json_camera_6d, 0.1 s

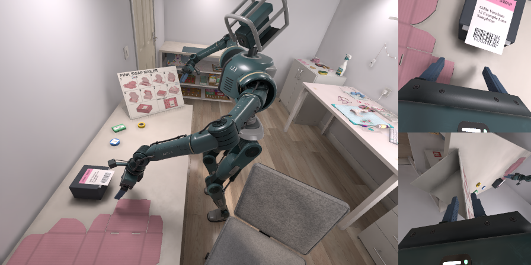R -130 -391 1419, -44 88 -17, 55 11 -83, 30. L -322 222 773, -58 67 46, -7 -61 79, 90. Base. Camera 1551, 10 -79 -61
{"right": {"position": [-0.130, -0.391, 1.419], "rotation": [0.708, 0.459, 0.537, 0.553, 0.113, -0.825], "gripper": 0.030}, "left": {"position": [-0.322, 0.222, 0.773], "rotation": [-0.809, -0.431, -0.400, -0.066, -0.610, 0.790], "gripper": 0.090}, "base": [0.000, 0.000, 0.000]}

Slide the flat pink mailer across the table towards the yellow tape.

{"right": {"position": [-0.130, -0.391, 1.419], "rotation": [0.708, 0.459, 0.537, 0.553, 0.113, -0.825], "gripper": 0.030}, "left": {"position": [-0.318, 0.264, 0.725], "rotation": [-0.796, -0.421, -0.435, -0.109, -0.607, 0.787], "gripper": 0.090}, "base": [0.000, 0.000, 0.000]}
